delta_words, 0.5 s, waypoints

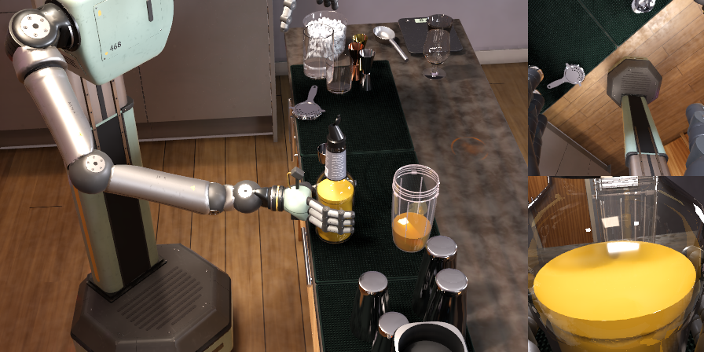R 143 1221 1379, 99 1 -12, -12 -1 -99, 113, tips 0 -66 145, 23 65 146, 0 65 146, -23 64 146. L 62 893 1669, 0 100 0, -68 0 -73, 126, tips 0 76 145, 23 -74 147, 0 -74 147, -23 -74 147. Camera 1323, -3 64 77, 100 4 0

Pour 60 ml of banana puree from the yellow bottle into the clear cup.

R left 55 up 3 away 6 tipaway 0 open 1i500500500m500500500r500500500 L right 0
